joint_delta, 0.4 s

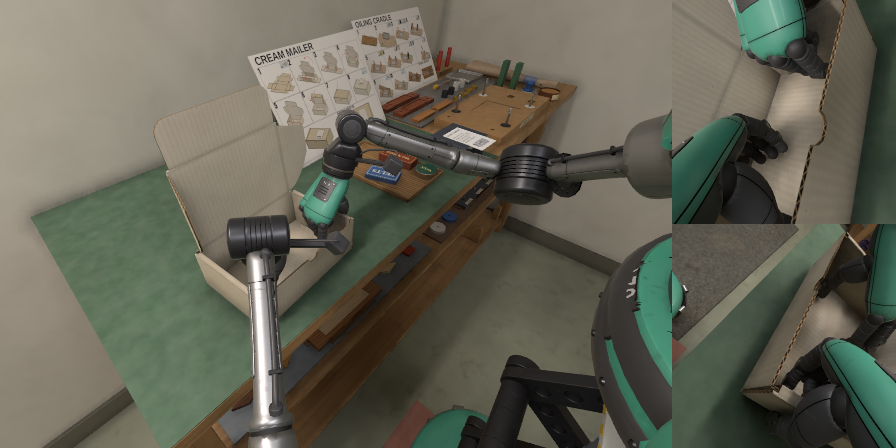R joints 52 23 -40 85 61 -92 -50, 521 -96 20, 4 -24 -97, 5 97 -24, 7, tips 15 30 124, 16 60 123, 7 45 65, -10 44 59, -21 41 52. L joints 42 23 -39 98 36 -72 -7, 548 52 17, 12 10 -99, -69 72 -1, 70, tips 13 -2 124, 20 -87 125, 4 -88 125, -12 -89 121, -28 -91 108. Torso joints 249. Base. Camera 213 291 477, 47 -60 -65, -79 -61 -1

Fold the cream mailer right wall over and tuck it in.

R513498506504503487514506t500496500i498506502m500499508r500496509l501498506 L489501495481499520490497t502496500i501500501m500500500r500500500l500499500 B500500500
